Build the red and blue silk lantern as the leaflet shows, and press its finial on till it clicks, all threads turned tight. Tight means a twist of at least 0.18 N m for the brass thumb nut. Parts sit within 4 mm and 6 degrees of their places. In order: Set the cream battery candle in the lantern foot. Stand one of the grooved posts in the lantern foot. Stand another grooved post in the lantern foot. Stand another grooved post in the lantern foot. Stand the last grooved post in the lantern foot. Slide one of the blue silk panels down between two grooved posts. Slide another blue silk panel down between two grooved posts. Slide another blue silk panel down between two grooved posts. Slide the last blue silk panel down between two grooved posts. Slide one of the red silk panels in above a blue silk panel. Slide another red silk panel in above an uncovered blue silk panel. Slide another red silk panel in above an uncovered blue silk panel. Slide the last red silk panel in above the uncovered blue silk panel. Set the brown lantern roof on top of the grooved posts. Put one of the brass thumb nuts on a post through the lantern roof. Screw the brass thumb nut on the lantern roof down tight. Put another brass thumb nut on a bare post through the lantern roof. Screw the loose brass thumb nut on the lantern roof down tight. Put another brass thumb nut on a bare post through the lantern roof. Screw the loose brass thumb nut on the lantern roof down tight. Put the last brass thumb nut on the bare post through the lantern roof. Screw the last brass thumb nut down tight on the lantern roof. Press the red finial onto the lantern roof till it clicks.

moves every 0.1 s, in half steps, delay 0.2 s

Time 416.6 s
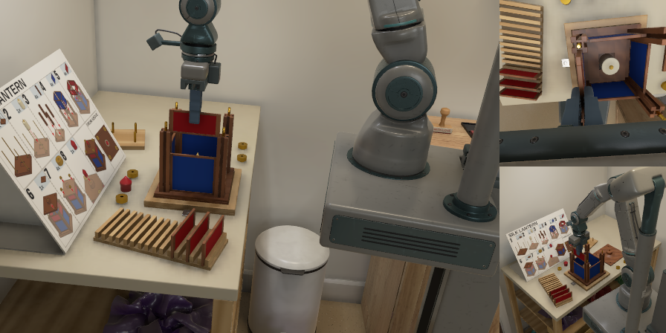C526 R480607513499600499506501600004e543487509

hold
hold
hold
R501510501
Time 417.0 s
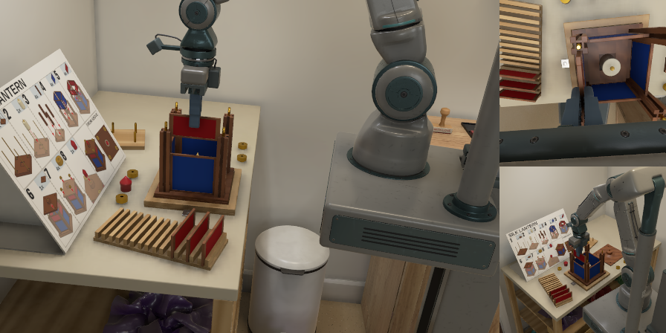C526 R480609513499600499506501600004e542488509

R501524501
R500538500
R500542500
R500536500
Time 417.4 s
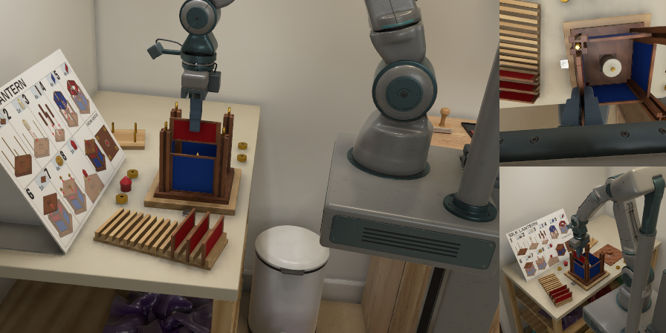C526 R480612513500600499506501600004e540488510

R500526500
R500514500
hold
R500504500
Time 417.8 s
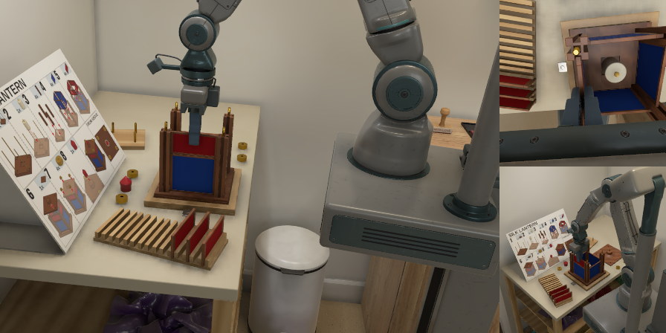C526 R480619513500600499506501600004e535491511

hold
R500500500
hold
hold
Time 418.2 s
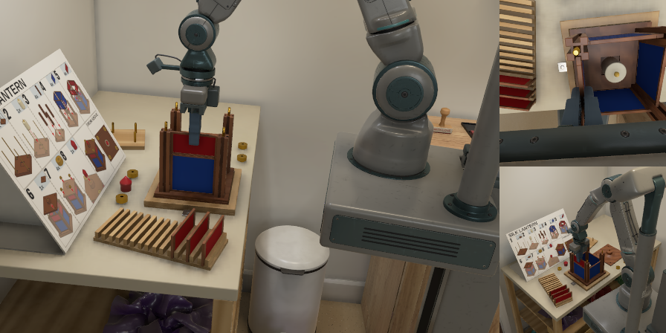C526 R480619513500600499506501600004e534491511

hold
R500500500500500500515
hold
hold
hold
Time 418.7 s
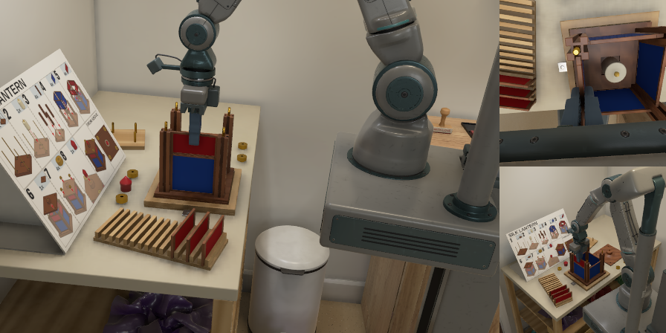C526 R480619513500600499506501600017e534491511

hold
hold
hold
R500486500
R500470497500498500500
